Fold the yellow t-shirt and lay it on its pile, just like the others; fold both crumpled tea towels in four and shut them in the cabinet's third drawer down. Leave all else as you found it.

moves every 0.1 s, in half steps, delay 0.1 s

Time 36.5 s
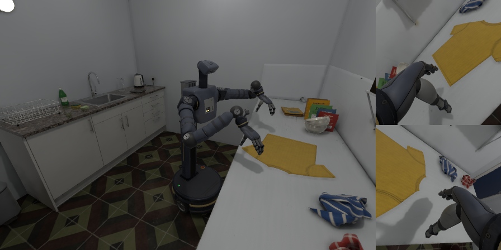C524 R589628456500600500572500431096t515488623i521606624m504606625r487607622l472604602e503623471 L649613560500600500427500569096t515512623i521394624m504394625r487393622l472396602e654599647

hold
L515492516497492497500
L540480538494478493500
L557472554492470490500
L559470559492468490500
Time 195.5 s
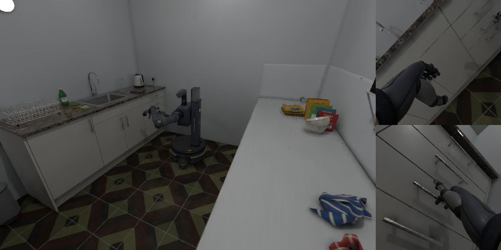C524 R374761948417538541466407517000t564596580i521567624m505584611r487570620l476537555e480713931 L364703779474594519568533435060t515491624i521416625m504415625r488415622l472413610e417689680

R541498477
R539500476 L501500498
R540500479
R544500480e525488507 L500500500
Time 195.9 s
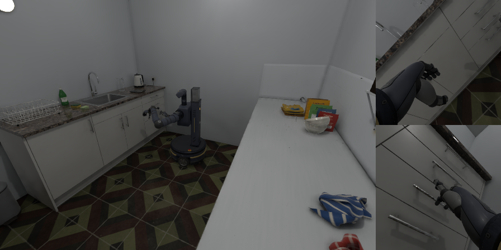C524 R383760942417537541467407517000t564596580i521566624m505584611r488569620l476537555e488712933 L364703778473594519568533435060t515491624i521416625m504415625r488415622l472413610e418689680

R545500478
R544500480 L499500502
R544500480
R544500480
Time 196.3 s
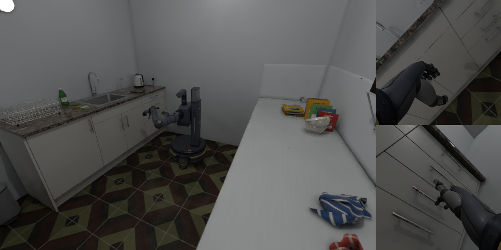C524 R392760938417537541467407517000t564596580i521566624m505584611r488569620l476537555e493711934 L364703779473594519568533435060t515491624i521416625m504415625r488415622l472413610e418689680

R542500479
R542500479
R543500478
R543500478
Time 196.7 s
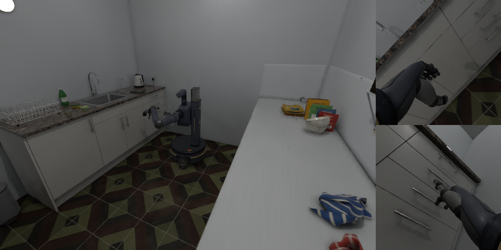C524 R402760933417537541467407517000t564596580i521566624m505584611r488569620l476537555e500709935 L364703779473594519568533435060t515491624i521416625m504415625r488415622l472413610e417689680

R542502479
R542500479
R542500479e517490501
R542500479
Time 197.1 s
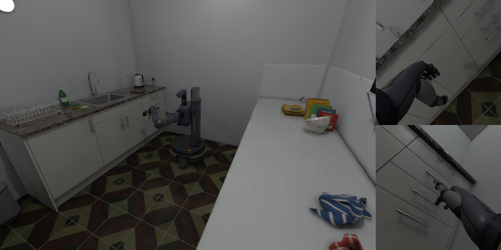C524 R412760928417537541467407517000t564596580i521566624m505584611r488569620l476537555e505708935 L364703779473594519568533435060t515491624i521416625m504415625r488415622l472413610e417689680

R542500479
R543502478
R542500479
R542500479
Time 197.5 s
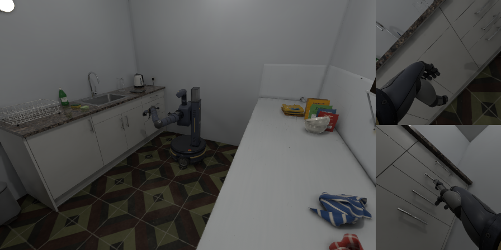C524 R421760924417537541467407517000t564596580i521566624m505584611r488569620l476537555e509706935 L364703779473594519568533435060t515491624i521416625m504415625r488415622l472413610e418689680

R539500480
R525500487
hold
hold
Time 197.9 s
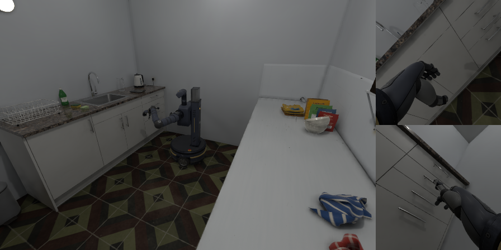C524 R427760921417537541467407517000t564596580i521566624m505584611r488569620l476537555e512706935 L364703779473594519568533435060t515491624i521416625m504415625r488415622l472413610e418689680

hold
Ri501509488r499508489l496505518
Ri502515482l493523534
Ri502514484l493531532
Rr500505497l496524516
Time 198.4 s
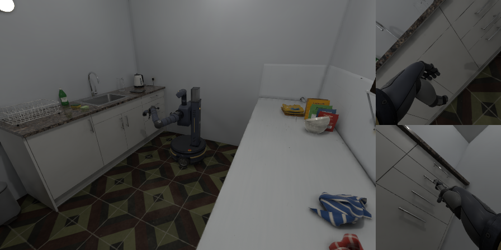C524 R426760921417537541467407517000t564596580i522575610m505584611r487576610l471547581e511706935 L364703779473594519568533435060t515491624i521416625m504415625r488415622l472413610e418689680

Rr500502496l499511504
Ri500501499r500501497l499505502
hold
hold
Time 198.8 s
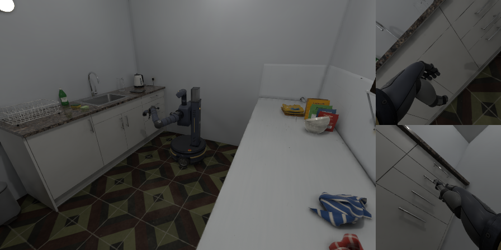C524 R426760921417537541467407517000t564596580i523580605m505584611r487578606l468567591e511706935 L364703779473594519568533435060t515491624i521416625m504415625r488415622l472413610e418689680

hold
Rl498494503
Rl499490496
Rl500490496
Rl502491495
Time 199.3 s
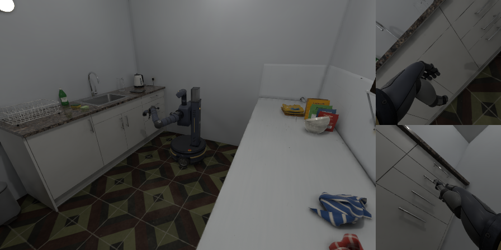C524 R426760921417537541467407517000t564596580i523581605m505584611r487578606l467559589e511706935 L364703779473594519568533435060t515491624i521416625m504415625r488415622l472413610e418689680

Rl502492495
Rl502493494
Rl503493494
Rl503494493
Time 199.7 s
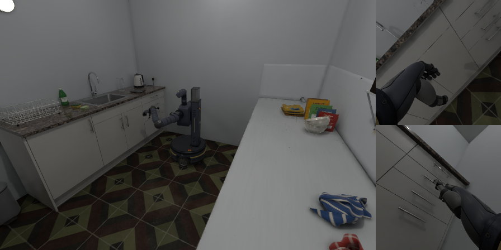C524 R426760921417537541467407517000t564596580i523581605m505584611r487578606l470550582e511706935 L364703779473594519568533435060t515491624i521416625m504415625r488415622l472413610e418689680

Rl502495493
Rl502495493
Rl502496493
Rl502497493
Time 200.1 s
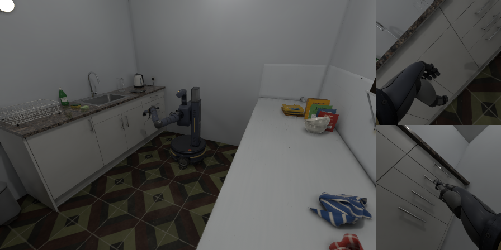C524 R426760921417537541467407517000t564596580i523581605m505584611r487578606l473543574e511706935 L364703779473594519568533435060t515491624i521416625m504415625r488415622l472413610e418689680

R495500502l501497493
R467496516l501498493
R438492531l501498493
R424490538l501499493
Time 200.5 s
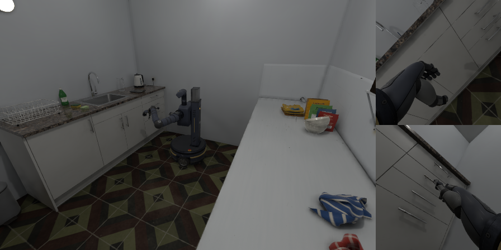C524 R420760924417537541467407517000t564596580i523581605m505584611r487578606l475540564e509707935 L364703779473594519568533435060t515491624i521416625m504415625r488415622l472413610e418689680

R421490539l501499494e465498504
R421490539l501498495
R423490540l501498495
R424490538l501498496
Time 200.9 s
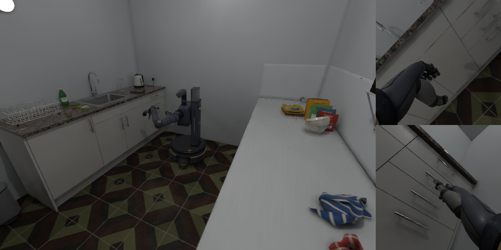C524 R404758932417537541467407517000t564596580i523581605m505584611r487578606l476539558e503707935 L364703779473594519568533435060t515491624i521416625m504415625r488415622l472413610e418689680

R422490537
R424490538
R423490540e451504496
R424490538e446502493
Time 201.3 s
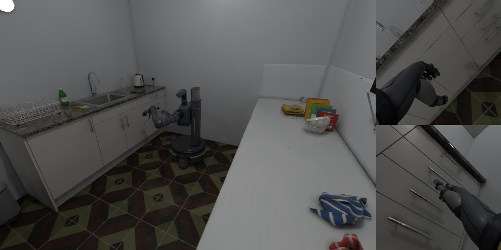C524 R385756942417537541467407517000t564596580i523581605m505584611r487578606l477537555e492709934 L364703779473594519568533435060t515491624i521416625m504415625r488415622l472413610e418689680

R424490538
R424490538
R426494537
R446498526
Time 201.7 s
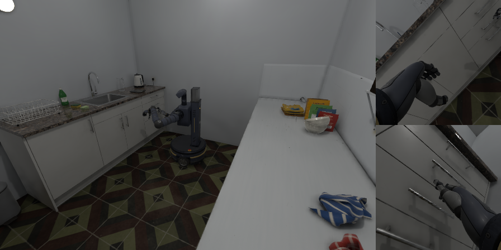C524 R369754950417537541467407517000t564596580i523581605m505584611r487578606l477537555e480711932 L364703779473594519568533435060t515491624i521416625m504415625r488415622l472413610e418689680

R469504515
R481506509
R481508509
R480508511e475502491
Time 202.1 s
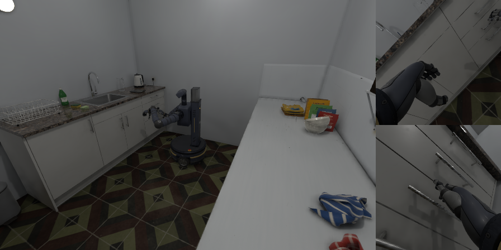C524 R363755953417537541467407517000t564596580i523581605m505584611r487578606l477537555e475713930 L364703779473594519568533435060t515491624i521416625m504415625r488415622l472413610e418689680

R482508510
R489510506
R497516503
R500518500
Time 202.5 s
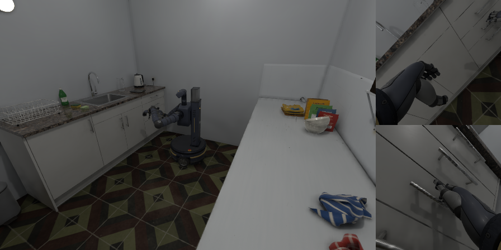C524 R360757954417537541467407517000t564596580i523581605m505584611r487578606l477537555e472714928 L364703779473594519568533435060t515491624i521416625m504415625r488415622l472413610e418689680

R500518500
R500518500
R500518500
R501518498
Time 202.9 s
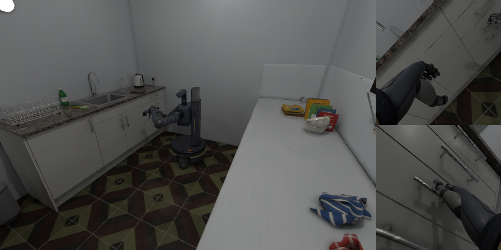C524 R360761954417537541467407517000t564596580i523581605m505584611r487579606l477537555e470717927 L364703779473594519568533435060t515491624i521416625m504415625r488415622l472413610e418689680

R503514499
R503508499
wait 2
R505504498
R509502495
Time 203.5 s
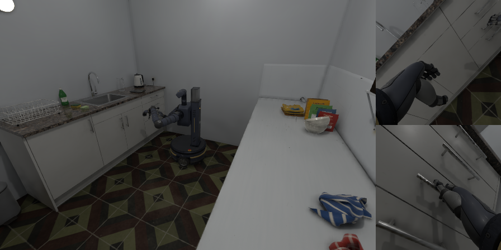C524 R360763954417537541467407517000t564596580i523581605m505584611r487580606l477537555e469718926 L364703779473594519568533435060t515491624i521416625m504415625r488415622l472413610e418689680

R513502495
R517502492
R518502490
R520502489
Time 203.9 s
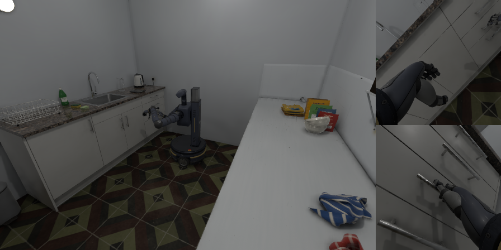C524 R361763954417539541466408517000t564596580i523583606m505584611r486582607l477537555e470717927 L364703779473594519568533435060t515491624i521416625m504415625r488415622l472413610e418689680

R524502487
R526502485
R529502484
R533502484 L504498502
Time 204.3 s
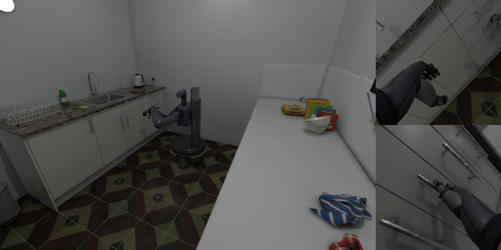C524 R362764953418541540464409519000t564596580i523586607m505584611r486584608l477537555e472716928 L363703779474595519569532435060t515491624i521416625m504415625r488415622l472413610e418689680

R537502481
R539502480507502510500
L503496497
R537500481
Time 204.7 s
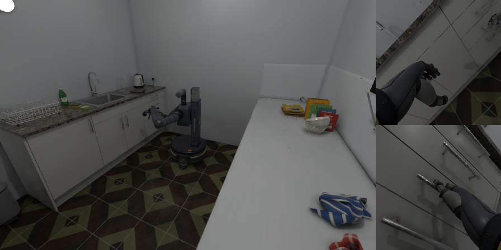C524 R362764953419544539461410520000t564596580i523588608m505584611r486586609l477537555e473715929 L363704779474595519569532435060t515491624i521416625m504415625r488415622l472413610e417689680

hold
hold
R528500486
R521500492
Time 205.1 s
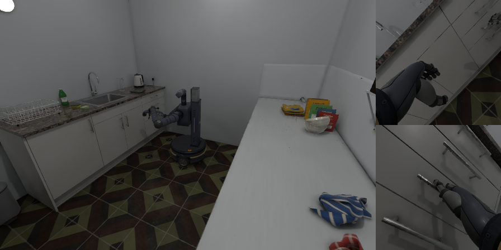C524 R362764953419545538460411520000t564596580i523589608m505584611r486586609l477537555e474715929 L363704779474595519569532435060t515491624i521416625m504415625r488415622l472413610e417689680

R511500494 L504496495
R505500498
R502500501e479514488
R497498503
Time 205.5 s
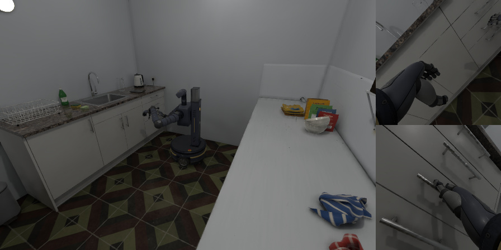C524 R361763954418541540463409518000t564596580i523585606m505584611r487583607l477537555e471717927 L364703779473594519568533435060t515491624i521416625m504415625r488415622l472413610e417689680

R497490501
R500480500
R503470499502500505500 L501498498
R503466499
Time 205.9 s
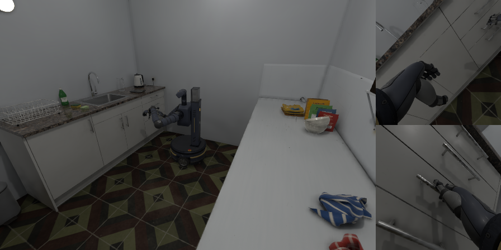C524 R360761954417539541465408517000t564596580i523581605m505584611r487579606l477537555e471716928 L364703779473594519568533435060t515491624i521416625m504415625r488415622l472413610e417689680

R501468498 L501500498
R505470498
R519476493
R535482485 L502500501
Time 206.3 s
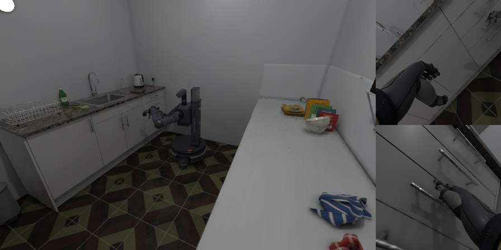C524 R361754953417537541466407517000t564596580i523581605m505584611r487579606l477537555e474712930 L364703778473594519568533435060t515491624i521416625m504415625r488415622l472413610e418689680

R544484480
R547484479 L501500503
R547486479 L499500502
R542484475e536480512
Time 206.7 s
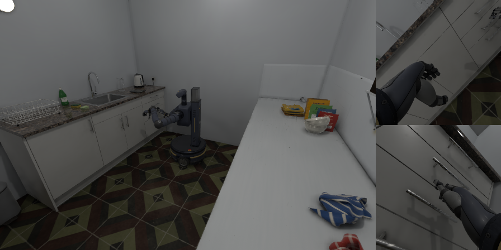C524 R369751950417537541467407517000t564596580i523581605m505584611r487579606l477537555e482710932 L364703779473594519568533435060t515491624i521416625m504415625r488415622l472413610e418689680

R528474453499496497500e533476510
R515464432497490492500e529476509
R508460423497488492500e527476508
R507460422497486492500e524480506
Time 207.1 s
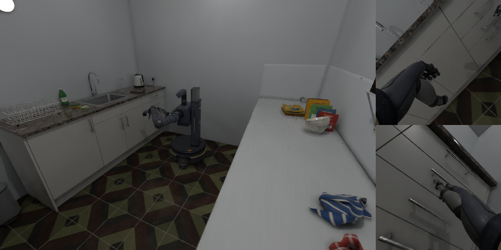C524 R376746940417540538464408516000t564596580i523581605m505584611r487579606l477537555e489706935 L364703779473594519568533435060t515491624i521416625m504415625r488415622l472413610e417689680

R507460420497486492500e518484504
R508458423497486492500e516484503 L500498500
R507460420497488492500e509480504
R507460422497488492500
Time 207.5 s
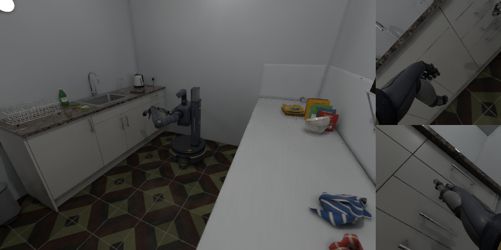C524 R378737920416546528456411514000t564596580i523581605m505584611r487579606l477537555e493701936 L364703779473594519568533435060t515491624i521416625m504415625r488415622l472413610e417689680

R507460422497486492500
R508458423497486492500
R509460421497488492500
R507460420500488491500
